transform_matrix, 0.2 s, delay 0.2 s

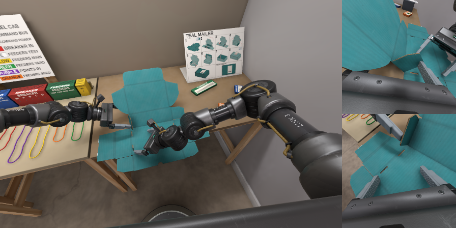R 462 83 18, 37 65 -66, 87 -50 0, 110. L 583 159 61, 13 -88 -46, -99 -15 0, 110. Base. Camera 124 -8 611, 63 -7 -77, -11 -99 0
right matrix: 0.329 0.867 0.374 0.462 0.571 -0.498 0.653 0.083 0.753 -0.001 -0.658 0.018; gripper: 0.110
left matrix: 0.068 -0.989 0.131 0.583 -0.458 -0.148 -0.877 0.159 0.886 0.000 -0.463 0.061; gripper: 0.110
base: 0.000 0.000 0.000

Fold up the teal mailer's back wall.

right matrix: 0.345 0.868 0.359 0.462 0.584 -0.497 0.642 0.081 0.735 -0.012 -0.678 0.006
left matrix: 0.089 -0.990 0.114 0.548 -0.606 -0.144 -0.782 0.137 0.790 0.001 -0.613 0.031; gripper: 0.102
